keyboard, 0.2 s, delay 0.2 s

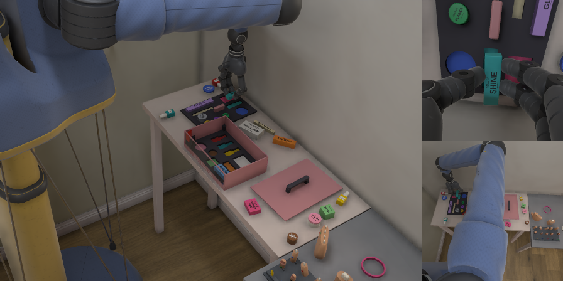R 141 1253 1750, -1 100 -1, -61 0 79, 17, tips 0 -20 176, 15 19 178, -15 19 178. Camera 1325, 3 65 76, 100 -4 0

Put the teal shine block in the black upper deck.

> d1 f6 s1 x15
